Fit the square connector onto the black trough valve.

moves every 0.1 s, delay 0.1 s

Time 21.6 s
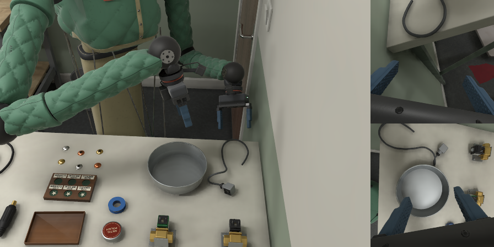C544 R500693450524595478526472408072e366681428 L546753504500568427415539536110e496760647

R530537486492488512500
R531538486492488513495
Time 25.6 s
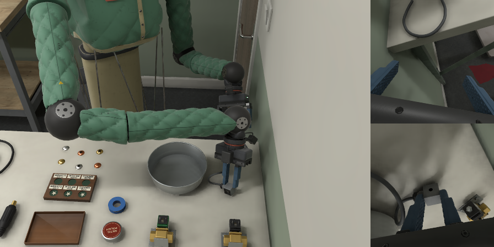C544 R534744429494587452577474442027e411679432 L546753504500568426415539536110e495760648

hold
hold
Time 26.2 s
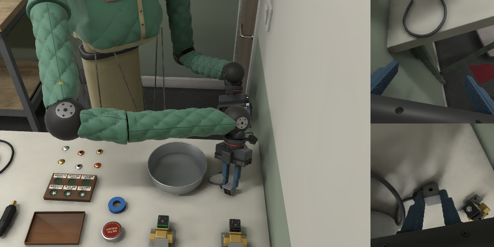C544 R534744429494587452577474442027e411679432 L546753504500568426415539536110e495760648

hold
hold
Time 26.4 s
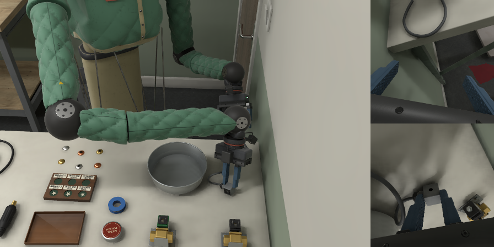C544 R534744429494587452577474442027e411679432 L546753504500568426415539536110e495760648

R499497499
R499490499
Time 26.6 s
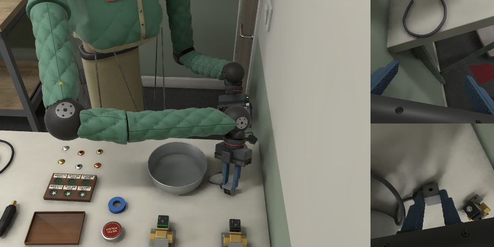C544 R534744429494587452577474442027e411679432 L546753504500568426415539536110e495760648

R500480498
R500474498
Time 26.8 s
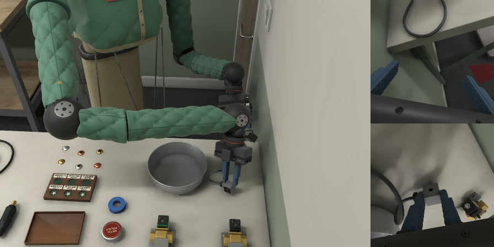C544 R534741429494587452577474442027e411678431 L546753504500568426415539536110e495760648

R499470497502501498500
R498471495503502496500
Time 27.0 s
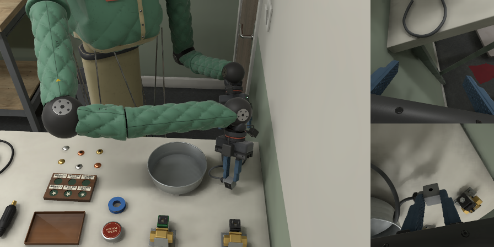C544 R534734429494588452577474442027e410675430 L546753504500568426415539536110e495760648

R498479494505504492500
R499487492507505489500
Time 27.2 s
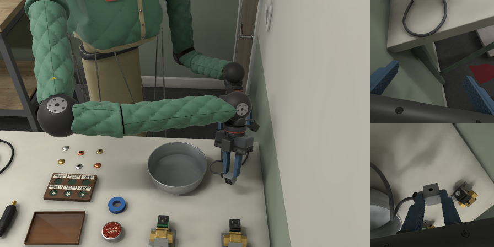C544 R534728428497589454575472440027e408673429 L546753504500568426415539536110e495760648

R498494490509506487500
R498497489510506485500e492515504
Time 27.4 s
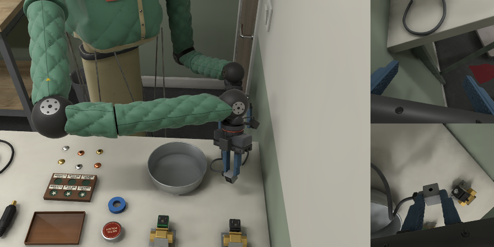C544 R533725427502591459570469436027e405673428 L546753504500568426415539536110e495760648

R498498488510507484500
R498499489510506485500
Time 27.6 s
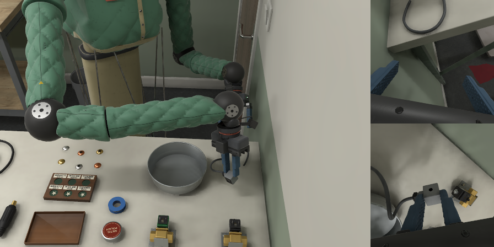C544 R533724425509593464565467431027e399676428 L546753504500568426415539536110e495760648

R499498488509506485500
R499498488510507484500
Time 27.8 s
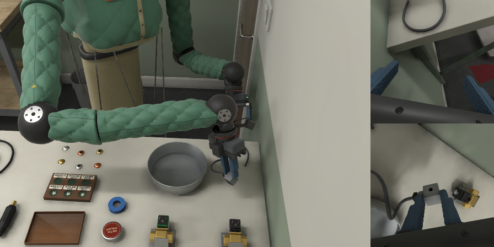C544 R532723423519594471556465425027e394680428 L546753504500568426415540536110e495760648

R499498488510507484500
R499497488510506484500
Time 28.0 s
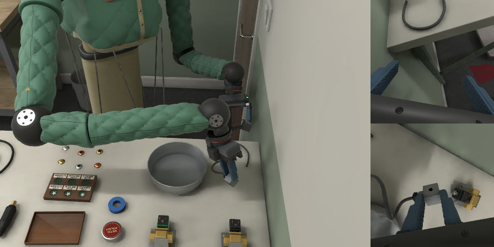C544 R532723421527593475550464421027e389683429 L546753504500568426415540536110e495760648

R498497488510506485500
R499497488510506485500
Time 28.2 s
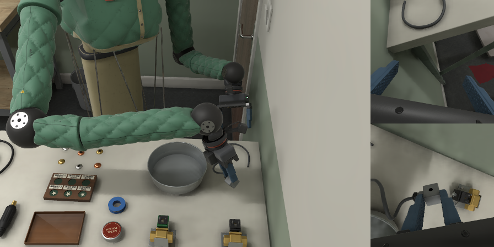C544 R532721418538590481540465415027e384686430 L546753504500568426415539536110e495760647

R499497488510507484500
R498497488510507484500
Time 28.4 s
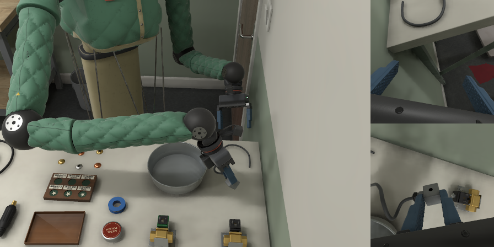C544 R532720416547587485533467411027e380689431 L546753504500568426415539536110e495760647

R498495487510507484500
R498495487509506485500
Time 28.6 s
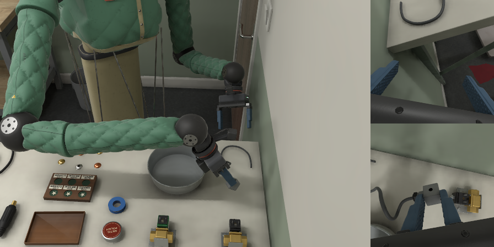C544 R531719415554583488526470408027e375693433 L546753504500568426415539536110e495760647

R499497488509506485500
R498498487510507484500
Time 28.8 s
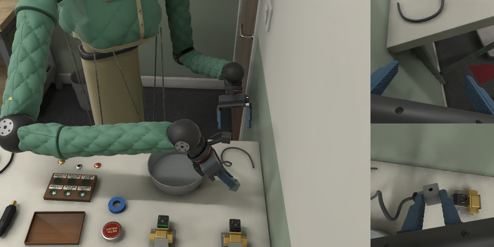C544 R531717412564576491517474405027e371696435 L546753504500568426415540536110e495760647

R498501487510507484500
R498504487510506484500
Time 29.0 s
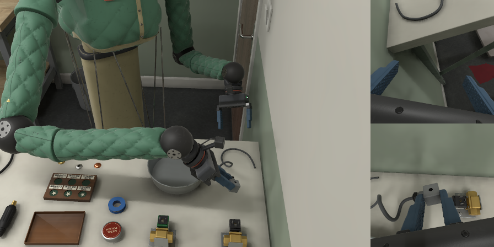C544 R530717409572569493510480403027e368700438 L546753504500568426415540536110e496760647

R498507487510506484500
R498509486510507485500
